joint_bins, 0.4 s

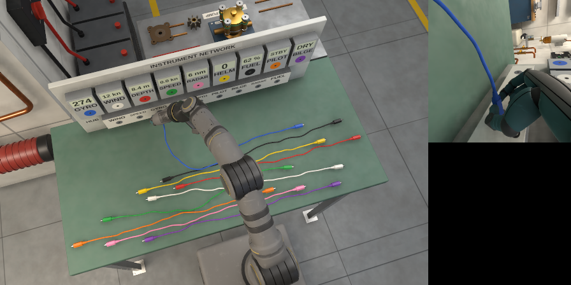R joints -7 47 2 76 61 37 -140, 639 182 70, 56 2 -83, -4 100 0, 3, tips 17 27 91, 15 48 92, 5 38 53. Torso joints 579. Base. Camera 71 149 1181, 35 -10 -93, -29 -96 -1

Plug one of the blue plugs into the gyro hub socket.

128 133 126 120 126 131 131 0 129 136 120 130 121 120 128 128 128 128 128 128 128
